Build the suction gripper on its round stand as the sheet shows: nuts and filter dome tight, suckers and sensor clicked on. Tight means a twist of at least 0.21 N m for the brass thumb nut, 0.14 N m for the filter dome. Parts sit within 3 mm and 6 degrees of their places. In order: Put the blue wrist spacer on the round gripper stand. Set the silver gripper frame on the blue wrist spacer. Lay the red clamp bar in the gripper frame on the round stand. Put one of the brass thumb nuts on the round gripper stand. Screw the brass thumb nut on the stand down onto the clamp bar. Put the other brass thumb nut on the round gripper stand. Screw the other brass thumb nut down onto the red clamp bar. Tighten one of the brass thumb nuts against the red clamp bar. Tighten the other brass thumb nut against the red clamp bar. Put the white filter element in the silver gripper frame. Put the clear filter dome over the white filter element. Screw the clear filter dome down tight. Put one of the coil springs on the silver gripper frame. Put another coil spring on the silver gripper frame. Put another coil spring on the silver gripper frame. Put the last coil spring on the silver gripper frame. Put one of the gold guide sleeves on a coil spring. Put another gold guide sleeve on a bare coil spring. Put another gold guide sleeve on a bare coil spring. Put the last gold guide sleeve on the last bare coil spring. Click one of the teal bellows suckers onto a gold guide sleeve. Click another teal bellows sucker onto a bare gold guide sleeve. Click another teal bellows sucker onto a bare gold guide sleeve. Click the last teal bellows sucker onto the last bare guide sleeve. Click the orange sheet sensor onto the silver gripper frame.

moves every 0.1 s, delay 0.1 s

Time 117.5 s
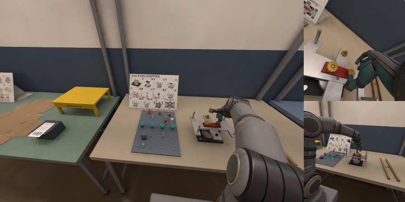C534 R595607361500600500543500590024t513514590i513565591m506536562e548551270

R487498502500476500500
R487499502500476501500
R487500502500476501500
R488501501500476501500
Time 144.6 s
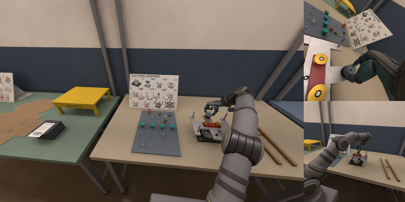C534 R593609380498600500433499574016t513520604i513558605m506538554e570573300

R500501501499545499500t500509498i501491498
R500501500499565499500t500511498i501491498
R501501499499569499500t501510499i500494499
R501500499500553500500t501504500i500499500
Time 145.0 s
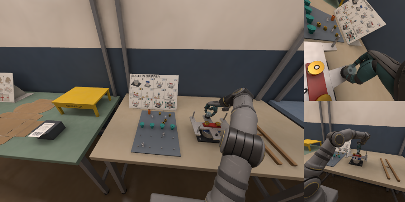C534 R593610380498600499461500592016t511518604i513556605m506538554e562565295

R501500500t502500500i500501500
R501500501501514500500t502499500i500502500
Rt502498500i500502500
R500500501t502498500i500503500
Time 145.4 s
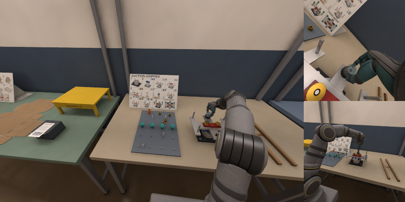C534 R594610380497600500506500600018t510517605i513558605m506538554e554559289

Rt501497500i500503500
Rt501498500
hold
Ri500501500m500499503
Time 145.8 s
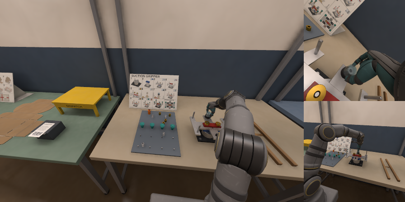C534 R593610380498600500507500600023t512514605i513561605m506538554e553558288

R500499499i500502500m500499505
R499495496500500499500m500499506
R499492492500500497500i500502500m499500505
R504492490t501500500m499500504
R509495489
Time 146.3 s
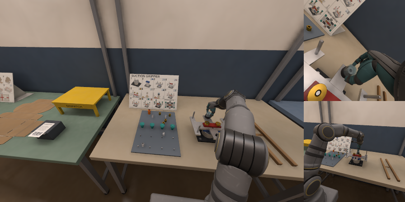C534 R593609380498600500507500600023t512514605i513563605m506537559e553558287

R511498487
R510499484
R504499481i500497500
R497499481i500495500
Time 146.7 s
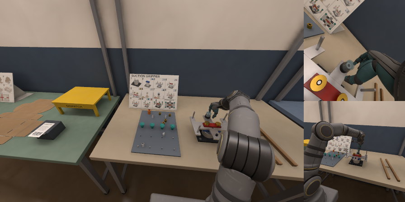C534 R596608376500600500507500600026t513514605i513568605m505537562e553556285

R490499484i501493500
R483500489i502491500
R478500497i503490500
R475501504i503492500
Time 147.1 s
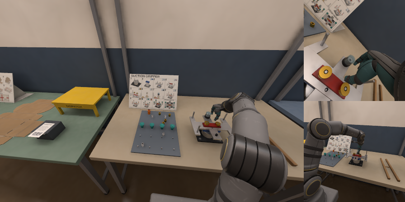C534 R596607370501600501508499600025t513514605i511567605m505537562e551554280

R479501513
R487501517i501503501
R496501519i500507501
R502501520i499510501
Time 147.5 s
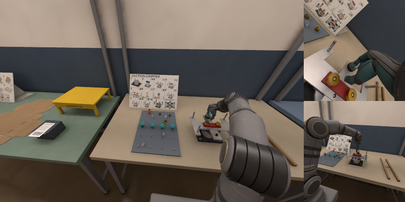C534 R590607372500600500507500600019t513514605i514554604m505537562e550554279

R510501517i498513501
R517501513i498514501
R522501505i498513501
R522501497i498507500
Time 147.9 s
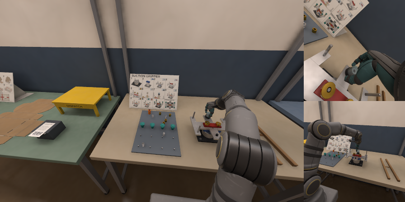C534 R590607377500600500507500600023t513514605i514563605m505537562e552556284

R517501490i498503500
R511500486i499497500
R504500483i500495500
R497500483i501494500
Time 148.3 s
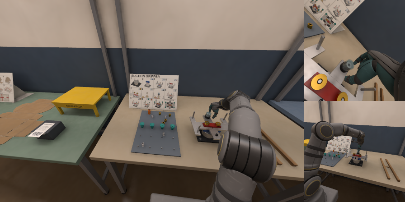C534 R596608375500600500507500600027t513514605i512570605m505537562e553556284

R490500485i501493500
R484499489i502491500
R479499496i503490500
R475500504i503490499
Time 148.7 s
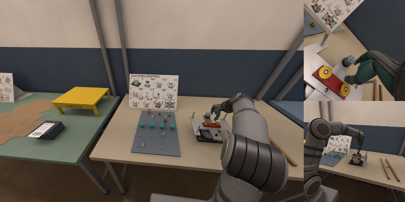C534 R596608371501600501508499600027t513514605i511570605m505537562e551554280

R476501513
R486501517i501503501
R496501519i501506501
R503501520i500509502
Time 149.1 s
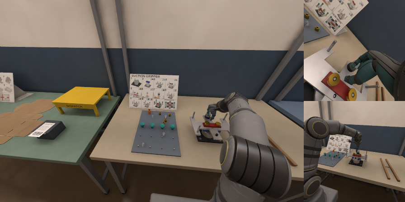C534 R590608371501600500508500600019t513514605i514555604m505536562e550554279

R510501517i499512502
R517501513i499514502
R522501505i497514501
R522501497i497508500
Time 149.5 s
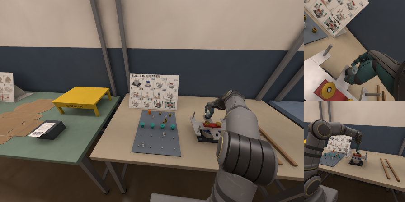C534 R590607377500600500507500600023t513514605i515563606m505537562e552556284

R517501491i498503500
R511500486i499498500
R504500483i500495500
R497500482i500494500
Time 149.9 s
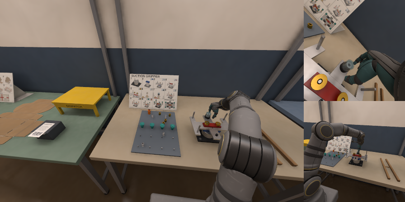C534 R596608375500600500507500600027t513514605i513570606m505537562e553556284

R490500485i501493500
R483500489i502491500
R479500496i503489499
R475500504i503490499
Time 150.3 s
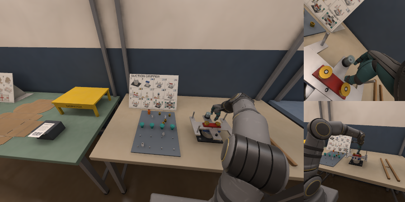C534 R596608370501600501508499600026t513514605i511569605m505537562e551554280

R476500513
R486500517i501503501
R496501520i500506501
R503501520i500509502
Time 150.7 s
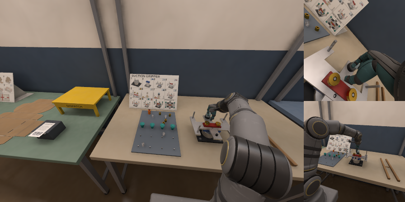C534 R590608372501600500507500600019t513514605i514554604m505536562e550554279

R511501517i499512502
R516501513i499513502
R516501507i499512501
Ri498507500
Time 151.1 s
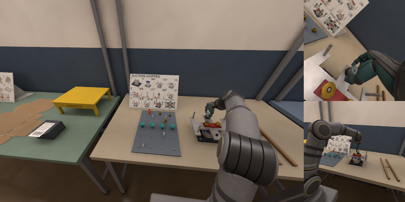C534 R590608377500600500507500600022t513514605i515560605m505537562e552556284

R505500501i498503500
Ri498498500
Ri499495500
hold
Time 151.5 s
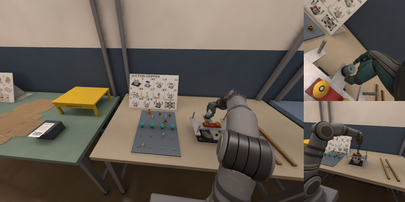C534 R593608378500600500507500600026t513514605i513570606m505537562e553557285

R502500500
R509503496
R517506495i501497500
R518506507
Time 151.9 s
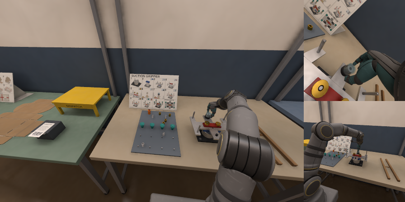C534 R593608378500600500507500600025t513514605i512566606m505537562e553557285

R512505521i501496499
R497502523i500498499
R484501514i499500500
R475500507
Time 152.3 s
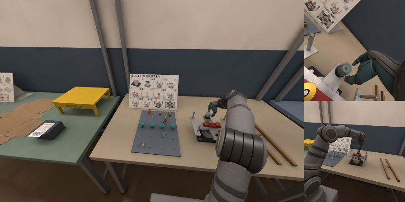C534 R597610381500600500507500600023t513514605i513563605m505537562e555560290

R471499504t501502500
R475500493t504504500
R484500480t506507500
R501500478t504508500
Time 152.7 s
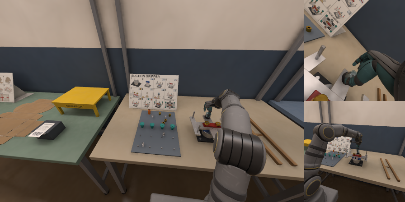C534 R589610382500600500507500600026t511512605i513564606m505537562e552558289

R516499485t501502500
R525500493t499500500
R529500497
R525501508
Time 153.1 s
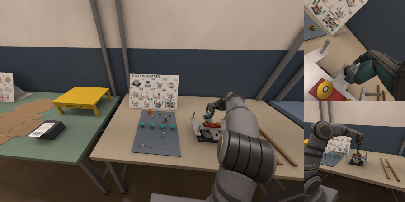C534 R593610377500600500507500600024t513516605i513567606m505537562e552556284

R515500520t500499500
R498501522
R485501515
R475500508
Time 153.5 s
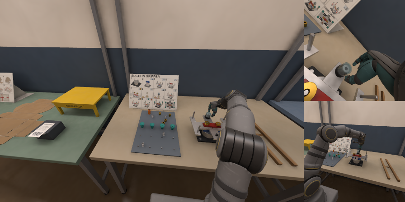C534 R597610382500600500507500600024t513514605i512564606m505537562e555560290

R471499504
R475500493
R484500480t506507500
R502500478t504507500
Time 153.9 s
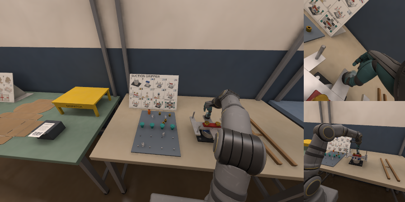C534 R589610382500600500507500600026t511512605i512564606m505537562e552558289

R516499485t501502500
R525500492e505504505
R528500497t499499500
R525500508
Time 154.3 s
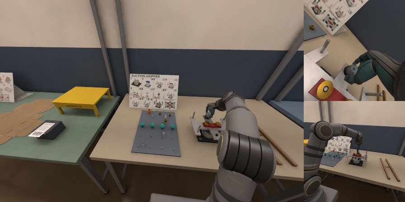C534 R593610377500600500507500600024t514515605i513567606m505537562e552556285

R515500521
R499501522
R484501515
R475500507
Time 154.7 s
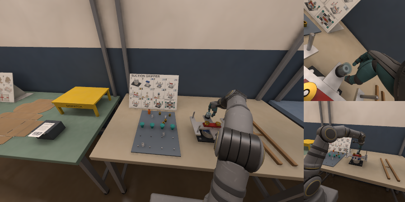C534 R597610382500600500507500600024t513514605i512564606m505537562e554560290

R471499504
R475500493t505503500
R483500480t508507500
R501500479t506508500
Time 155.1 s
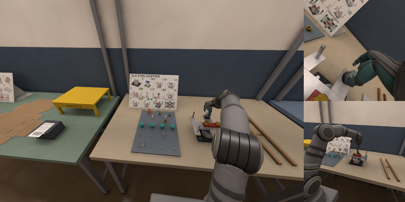C534 R589610382500600500507500600026t511511605i512564606m505537562e552558289

R516499485t501502500
R526500493
R528500496
R525500508t499499500
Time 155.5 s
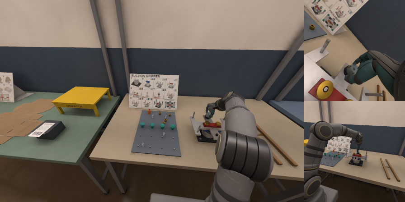C534 R593610377500600500507500600024t514516604i513567606m505537562e552556285

R515500521
R498501523
R484501515
R475500507
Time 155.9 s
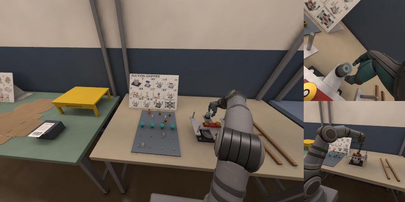C534 R597610382500600500507500600023t513514604i512564606m505537562e555560290

R472499506500499500500
R480500503500493501500t507502501
R492500498500487500500t510506501
R504501493500481500500t510509500
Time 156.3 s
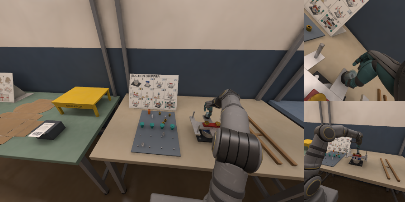C534 R590610383500600500504500600030t509508605i512564606m505537562e552559290

R511501489500479500500t506509500
R510501491501484501500t503508499
hold
Rt499504499
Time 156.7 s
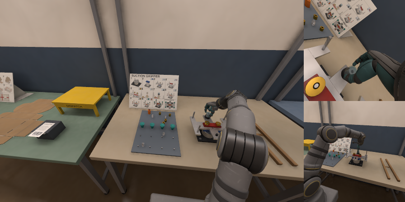C534 R593611380500600500485500599021t517516605i512564606m505537562e556560290

R501499500500498500500t498502500
Rt497500500
Rt496500500
R501500500t495500500
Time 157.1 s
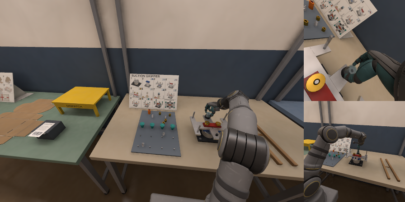C534 R593610380500600500482500598021t517517604i512564606m505537562e557560290

Rt496501500i500498500
R502501500t497501500
R502501499t499500500i500496500
Ri500494500
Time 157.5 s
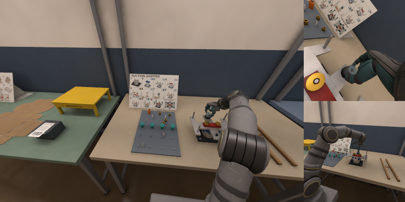C534 R593610380500600500482500598020t513517604i513563606m505537562e557560290

Ri500494500
Ri500494500
Rt500501500i500497499
Rt501509498i501490497m500500499
Rt502521495i503480493m500500497
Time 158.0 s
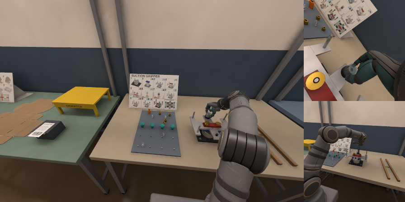C534 R593611380500600500482500598018t512517604i513558606m505537562e557560290

Rt503531489i505470487
R500499500500502500500t503531488i505469486
R500499500500507500500t504531488i506468485m500500497
R500499500500514500500i505468485
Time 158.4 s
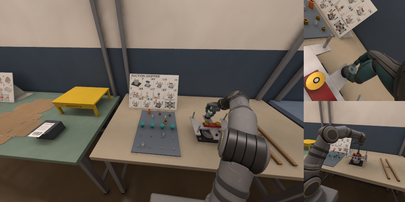C534 R593611380500600500483500599013t512521604i513557605m505537559e557560290

R500499500500519500500
R500499500500522500500t505531487m501500497
R499499500500523500500
R500499500500524500500
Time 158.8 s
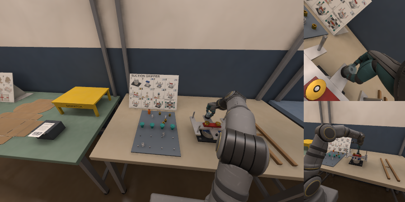C534 R594611380500600500499500600013t510521604i513556605m505537557e554559288

R500499500500524500500t508531487m500500498
R500499500500524500500
R500499500500524499500t511531487m500501498
R500499500500523499500
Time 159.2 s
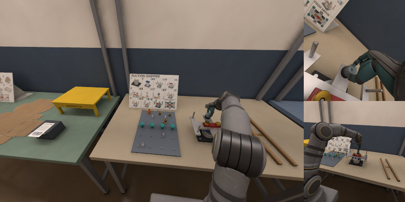C534 R593611380500600500527500596012t506521604i514555605m506537554e550557287

R500499500500519499500t513531487
R500499500500514500500
R500499500500511500500t515531487i504471486
R500499500500509500500
